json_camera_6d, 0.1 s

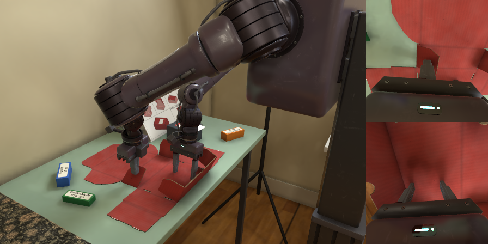R 4 181 1160, -9 95 28, -82 -24 53, 66. L -165 166 1108, -2 86 51, 51 -43 75, 0. Base. Camera 632, 1 -92 -39
{"right": {"position": [0.004, 0.181, 1.160], "rotation": [-0.570, 0.180, -0.802, -0.816, -0.237, 0.527], "gripper": 0.066}, "left": {"position": [-0.165, 0.166, 1.108], "rotation": [-0.860, -0.271, 0.431, 0.509, -0.428, 0.747], "gripper": 0.000}, "base": [0.000, 0.000, 0.000]}

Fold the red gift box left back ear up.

{"right": {"position": [0.008, 0.191, 1.162], "rotation": [-0.570, 0.178, -0.802, -0.817, -0.234, 0.528], "gripper": 0.066}, "left": {"position": [-0.160, 0.178, 1.123], "rotation": [-0.861, -0.276, 0.428, 0.509, -0.491, 0.707], "gripper": 0.000}, "base": [0.000, 0.000, 0.000]}
